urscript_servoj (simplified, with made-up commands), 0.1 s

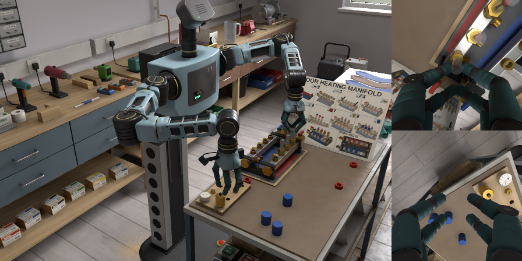R joints 81 70 -75 101 -91 97 63, 464 -356 174, 0 1 -100, -84 54 0, 30, tips 19 -23 131, 19 23 131, -19 23 131, -19 -23 131. L joints 107 52 -110 113 -84 79 -86, 440 194 140, 2 1 -100, -82 -57 -2, 9, tips 19 13 130, 19 -13 130, -19 -5 127, -19 5 128. Torso joints 738. Base. Camera 996 -1211 889, -54 71 -46, 80 60 -2
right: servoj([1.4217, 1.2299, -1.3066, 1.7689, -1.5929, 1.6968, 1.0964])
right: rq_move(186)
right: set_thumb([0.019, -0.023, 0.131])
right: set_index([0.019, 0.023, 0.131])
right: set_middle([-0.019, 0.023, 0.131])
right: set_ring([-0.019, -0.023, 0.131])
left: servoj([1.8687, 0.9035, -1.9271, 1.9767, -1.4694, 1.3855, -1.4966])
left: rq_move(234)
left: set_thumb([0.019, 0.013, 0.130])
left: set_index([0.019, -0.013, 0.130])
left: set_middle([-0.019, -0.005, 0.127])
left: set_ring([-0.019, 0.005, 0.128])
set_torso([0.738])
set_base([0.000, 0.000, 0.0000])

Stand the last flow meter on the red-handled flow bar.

right: servoj([1.4221, 1.2289, -1.3066, 1.7678, -1.5931, 1.6976, 1.0961])
right: set_thumb([0.018, -0.023, 0.131])
left: servoj([1.8435, 0.8999, -1.9046, 1.9255, -1.4665, 1.3874, -2.1851])
left: rq_move(255)
left: set_thumb([0.019, -0.005, 0.122])
left: set_index([0.018, 0.016, 0.113])
left: set_middle([-0.019, 0.015, 0.115])
left: set_ring([-0.019, -0.015, 0.116])
set_base([0.000, 0.000, 0.0003])
